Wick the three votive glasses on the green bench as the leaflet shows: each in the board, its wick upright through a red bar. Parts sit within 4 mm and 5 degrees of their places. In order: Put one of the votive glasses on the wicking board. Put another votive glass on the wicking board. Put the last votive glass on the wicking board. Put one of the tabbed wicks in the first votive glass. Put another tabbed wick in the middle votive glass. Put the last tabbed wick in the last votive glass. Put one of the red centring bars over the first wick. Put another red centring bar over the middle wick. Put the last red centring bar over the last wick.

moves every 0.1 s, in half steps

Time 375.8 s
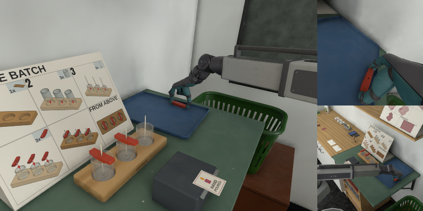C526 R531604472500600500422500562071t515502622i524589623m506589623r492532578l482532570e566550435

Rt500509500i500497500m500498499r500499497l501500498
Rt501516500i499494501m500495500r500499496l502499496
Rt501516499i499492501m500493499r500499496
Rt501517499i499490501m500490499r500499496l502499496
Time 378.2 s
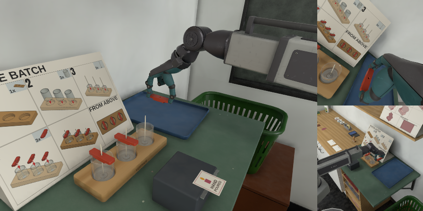C526 R505573415500600501417500556069t515505622i524588623m506588623r492528564l483531556e549525386

R456482406
R463486422497498500500
R474490448
R485494474
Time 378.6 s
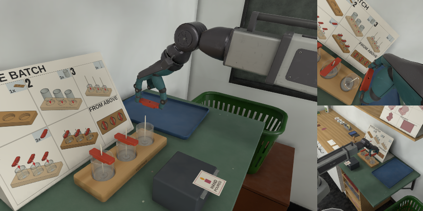C526 R498570399500600500417500555069t515505622i524588623m506588623r492528564l483531556e543522372

hold
hold
hold
R497500500
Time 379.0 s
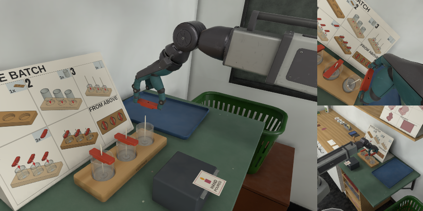C526 R497570397500600500417500555069t515505622i524588623m506588623r492528564l483531556e543522372

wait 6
R500502503
hold
hold
hold
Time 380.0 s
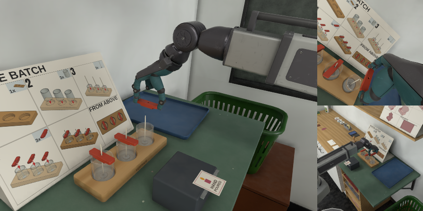C526 R497570397500600500417500555069t515505622i524588623m506588623r492528564l483531556e543522372

R494512495
R490522490
R490528490
R493530492
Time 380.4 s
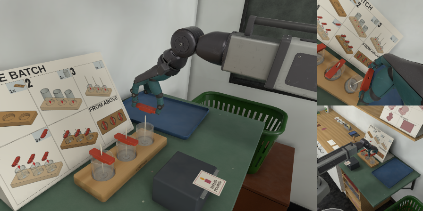C526 R496574396500600500417500555069t515505622i524588623m506588623r492528564l483531556e542525370

R495530496
R497526500
R500528500
R500534497
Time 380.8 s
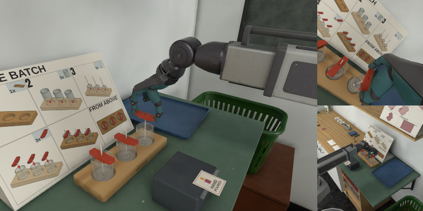C526 R495580395500600500417500555069t515505622i524588623m506588623r492528564l483531556e541530370

R498536499
R498534499
R500526500
R500518500
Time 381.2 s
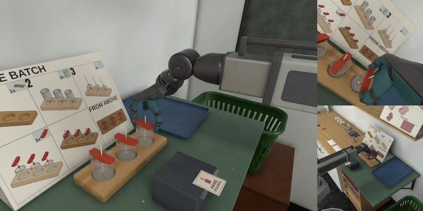C526 R495587395500600500417500555069t515505622i524588623m506588623r492528564l483531556e542536370

R500512500
hold
hold
Rt501508500i499496500m500496500
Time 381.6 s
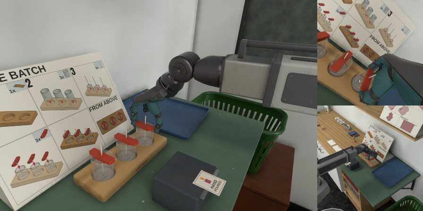C526 R495588395500600500417500555069t515505622i524588623m506588623r492528564l483531556e542537369

Rt500499500i500499500m500499500r500500499
Ri500501500m500501500r500500499
Rt500499500r499500500
Rt500499500i500501500m500501500r499500500
Rt500499500i500501500m500501500r501500500
Rt500495500i500504499m500505500r500500501l500500501
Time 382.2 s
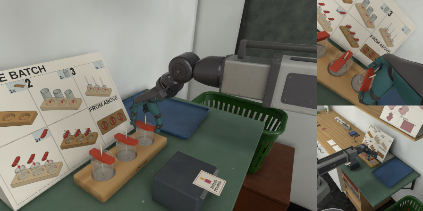C526 R495588395500600500417500555074t515502622i524591623m506591623r493528564l483531556e542537369

Rt500496500i500505499m500505500r500501505l500501505
Rt500498500r499501506l500500505
Rr499503507l500500509
R499494502r499502507l500500505
